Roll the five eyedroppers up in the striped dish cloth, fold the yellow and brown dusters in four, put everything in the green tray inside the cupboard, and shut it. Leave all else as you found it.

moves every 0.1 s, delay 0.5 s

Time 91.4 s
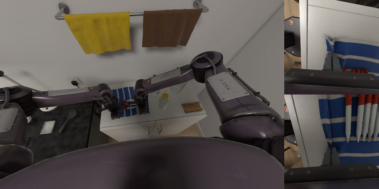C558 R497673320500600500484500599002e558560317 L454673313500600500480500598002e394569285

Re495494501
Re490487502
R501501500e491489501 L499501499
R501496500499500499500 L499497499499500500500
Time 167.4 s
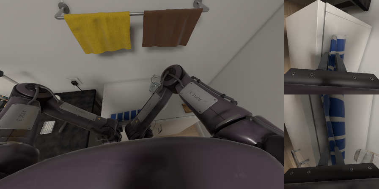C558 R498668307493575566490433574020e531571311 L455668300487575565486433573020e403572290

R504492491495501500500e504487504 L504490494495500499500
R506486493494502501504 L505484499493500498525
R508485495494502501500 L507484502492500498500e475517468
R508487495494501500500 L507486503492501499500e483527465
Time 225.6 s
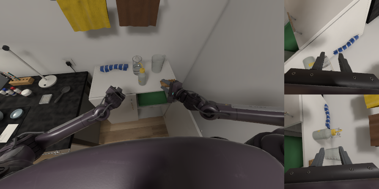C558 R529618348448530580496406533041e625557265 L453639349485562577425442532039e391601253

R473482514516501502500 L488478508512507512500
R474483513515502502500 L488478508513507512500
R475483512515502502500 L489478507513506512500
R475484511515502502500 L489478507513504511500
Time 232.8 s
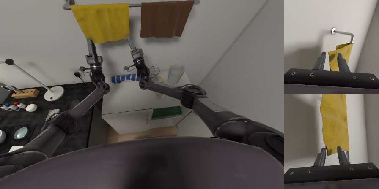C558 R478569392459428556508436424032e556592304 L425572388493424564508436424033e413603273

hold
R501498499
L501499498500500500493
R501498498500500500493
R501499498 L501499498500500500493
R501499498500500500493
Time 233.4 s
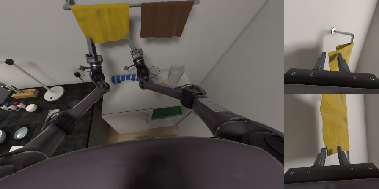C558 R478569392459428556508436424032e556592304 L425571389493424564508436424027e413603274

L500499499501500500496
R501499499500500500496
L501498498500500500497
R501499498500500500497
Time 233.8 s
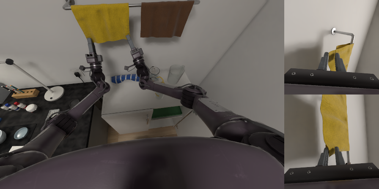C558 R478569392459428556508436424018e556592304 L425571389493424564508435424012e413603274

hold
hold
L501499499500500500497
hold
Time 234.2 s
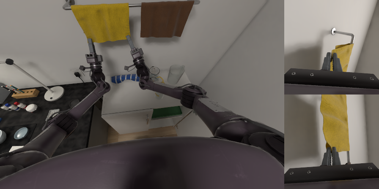C558 R478569392459428556508436424003e556592304 L425571389493423564508436424002e413603274

hold
hold
R501498498
hold
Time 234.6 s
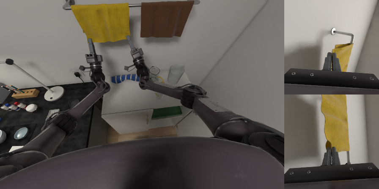C558 R478569392459428556508435424002e556592304 L425571389493423564508436424002e413603274

L501498498
hold
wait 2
R502498494497500500500 L501498492497500501500
R503499489493499499500 L502497486493501501500
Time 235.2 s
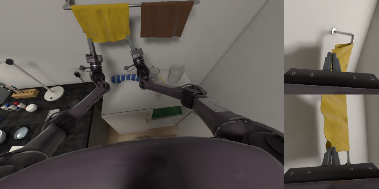C558 R478569392459428556508435424002e556592304 L425571389493423564508436424002e413603274

R504498484491498498500 L502495482490503501500
R503498482490498498500 L503495480489503501500
R503498483489499497500 L503495480489503501500
R503499484489498497500 L503496482489503501500
R504498484489498498500e523490498 L503496482489503501500
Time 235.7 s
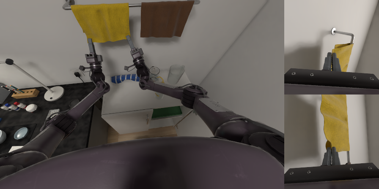C558 R478569391459429558508434425002e558592303 L425571388493425565508434425002e410603272

R504498484490499498500 L503496481489503501500
R503497484490498497500 L503496481489503502500
R503497483490498498500 L503495481490503502500
R503496482491498498500 L503495481492504501500
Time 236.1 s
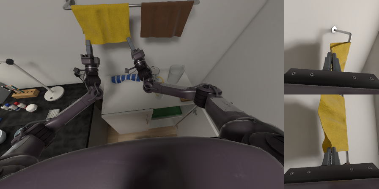C558 R479568385456441567507423437002e572590303 L426569380497436577506423436002e395599261

R503496482492497498500 L503494481495504501500
R503495481493496498500 L503493481496504501500
R503494481493495498500 L503493481496505501500
R503493480493495498500 L503492480497505502500
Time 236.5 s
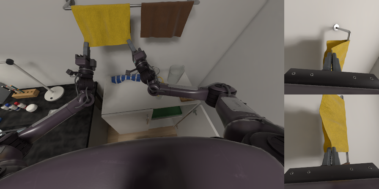C558 R480568378452454574506414450002e582586301 L426568373502450587505413450002e384592251

R503493480493495498500 L504492480497504502500
R503493480493496498500e516485496 L504492480496504501500
R503492480493496498500 L503492480496504501500
R503492480492495498500 L502492480497504501500
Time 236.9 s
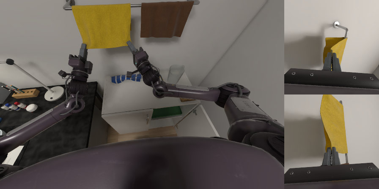C558 R481567371447465577505408462002e590583299 L427566365508459591504409459002e376583243

R503491480492495498500 L503492480497505502500
R503491480493496498500 L504491480497505502500
R503490480494496498500 L503491481496504501500
R503492483494496498500 L502493484497503501500
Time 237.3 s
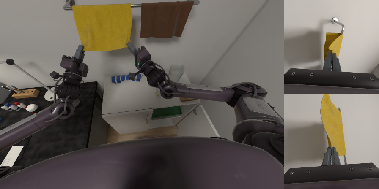C558 R482564363441475577504404472002e598577297 L429563356515464592504407463002e371573236

R502493488495497499500 L502495488498503501500
R502497494 L502497493
hold
R501500499
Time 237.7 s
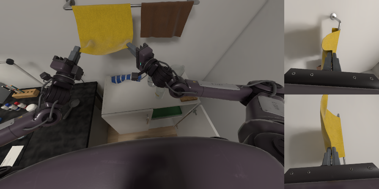C558 R483560353435487574502401485002e606570292 L429559347523470593503405469002e367555227

hold
hold
hold
hold
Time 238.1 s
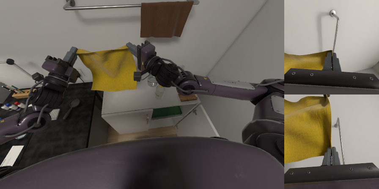C558 R483557349432492573501401490002e608567291 L430557343526473593503404471002e367550225

R501500498
hold
hold
hold
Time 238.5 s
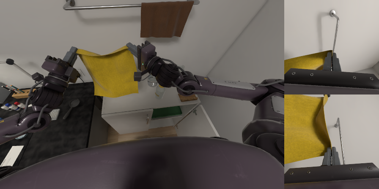C558 R483557349432492573501401490002e609567291 L430557343526473593503404471002e367550225

hold
hold
hold
hold
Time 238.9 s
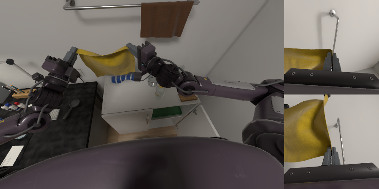C558 R483558349432492573501401490002e609567291 L430557343526473593503404471002e367550225

hold
hold
hold
hold
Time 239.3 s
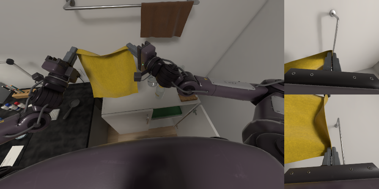C558 R483558349432492573501401490002e609567291 L430557343526473593503404471002e367550225

hold
hold
hold
hold
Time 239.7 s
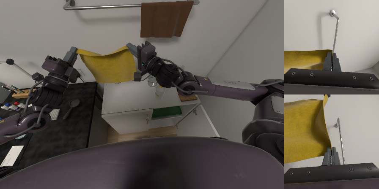C558 R483558349432492573501401490002e609567291 L430557343526473593503404471002e367550225

hold
hold
hold
hold
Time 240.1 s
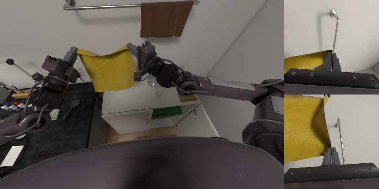C558 R483558349432492573501401490002e609567291 L430557343526473593503404471002e367550225

hold
hold
hold
hold
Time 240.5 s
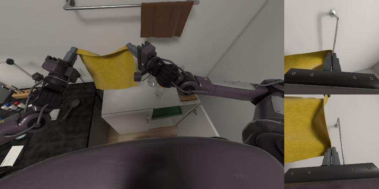C558 R483558349432492573501401490002e609567291 L430557343526473593503404471002e367550225

hold
hold
hold
hold
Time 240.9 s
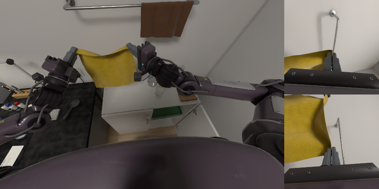C558 R483558349432492573501401490002e609567291 L430557343526473593503404471002e367550225

hold
hold
hold
hold
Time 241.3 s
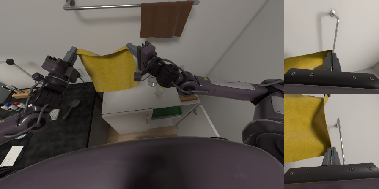C558 R483558349432492573501401490002e609567291 L430557343526473593503404471002e367550225

hold
hold
hold
hold
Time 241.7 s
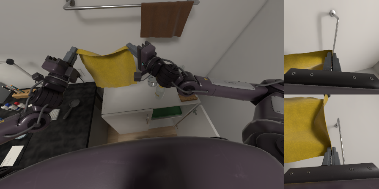C558 R483558349432492573501401490002e609567291 L430557343526473593503404471002e367550225

hold
hold
hold
hold
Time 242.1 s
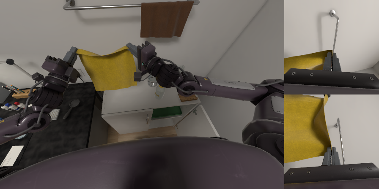C558 R483558349432492573501401490002e609567291 L430557343526473593503404471002e367550225

hold
hold
hold
hold
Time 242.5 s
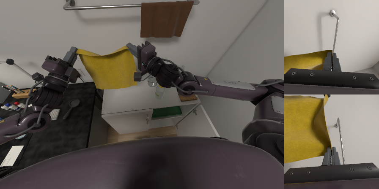C558 R483558349432492573501401490002e609567291 L430557343526473593503404471002e367550225

hold
hold
hold
hold
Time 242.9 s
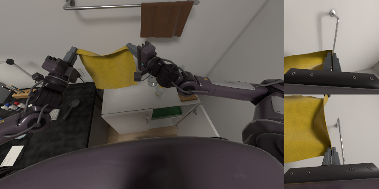C558 R483558349432492573501401490002e609567291 L430557343526473593503404471002e367550225

hold
hold
hold
hold
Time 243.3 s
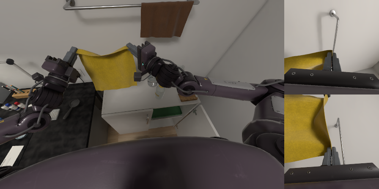C558 R483558349432492573501401490002e609567291 L430557343526473593503404471002e367550225

R500502501496500500500 L501502499496500500500
R501506504492499499500 L501505499492499499500
R502509507489499498500 L500508500489499499500
R503511508486500498500 L501510501486499499500
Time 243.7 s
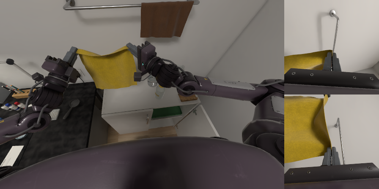C558 R483558349432492573501401490002e609567291 L430557343526473593503404471002e367550225

R503513507483500499500 L501511501484499499500
R503513507483499498500 L501512501484498499500
R503513506483499498500 L500512502484498499500
R502513504482499498500e494488509 L500512503484499498500
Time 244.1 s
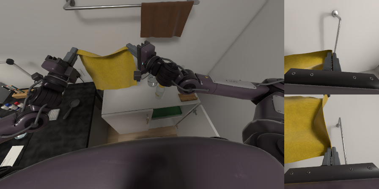C558 R483559350431496573501400496002e609566291 L430559343525478594503403477002e367547224

R502513503482500498500e493488510 L500512503484499498500
R502512501483500498500 L500512503483498499500
R502511500483499498500 L500512503483498499500
R502511500483499498500 L500512503483498499500
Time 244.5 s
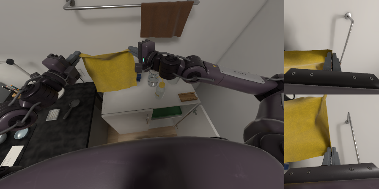C558 R484565354431515571498402519002e609562292 L430564344523499597501400499002e368540220

R502511499483500498500 L501513503483498499500
R502511498483500498500 L500513503484498499500
R501509497483500499500 L500512503484499499500e503534539
R501508496484500499500 L500511502485499500500e506527540
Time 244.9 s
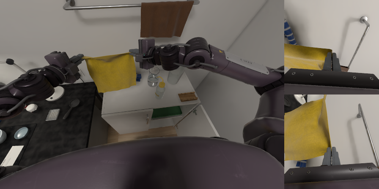C558 R485570356431534564496410543002e607558295 L430569346521522595498403523002e368540220

R501507496485502500500 L502509502489501504500
R502507495486505502500 L502507503492503507500
R501506493487507502500 L502506505494503508500
R501506492487507502500 L503506507495503508500
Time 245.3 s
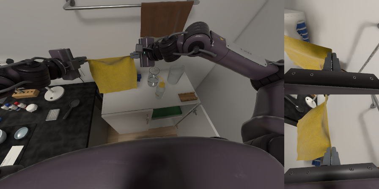C558 R485575356432551552493424565002e603555299 L430574348519544588495411545002e367554231

R501505491486506503500 L503506509495504508500e509503528
R501506490486506503500 L503506510495504508500e508496525
R501506488487507502500 L504505510495504508500e508493524
R501505487487507502500 L504505510495503508500e509491525
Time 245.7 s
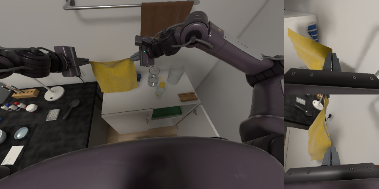C558 R485579354433562542497442581002e600554301 L430578350518559579500420560002e370563245

R501504487487506502500 L505505510495503508500e509490524
R500504487487506502500 L505505510495504508500e510489523
R500504486486507503500 L505505509495504508500e511488522
R500505485486507503500 L505505508495503508500e511487521
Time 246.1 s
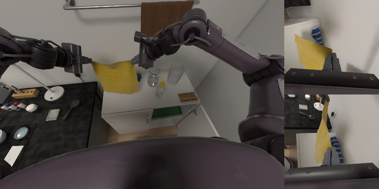C558 R485582351435567535507460591002e598555303 L431582355515567573513426566002e373564256

R500504485487506502500 L506504507495503507500e512485520
R499504485487506502500 L506504506495504507500e512484518
R499504487487507502500 L506503504496505508500e509484515
R499504488488507502500 L506503503496506508500e510485514
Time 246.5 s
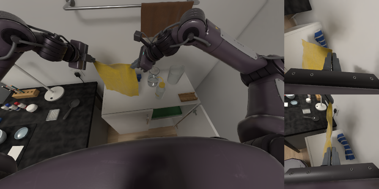C558 R485584346436572528518479596002e597555303 L433584360510574567525433570002e377559266

R499503489490507502500 L508504502497507507500e509487511
R499503490491508502500 L510504501498510507500e507488508
R498504490491509502500 L510504501498511507500e507487507
R498503490492509501500 L510503502497511507500e509487509
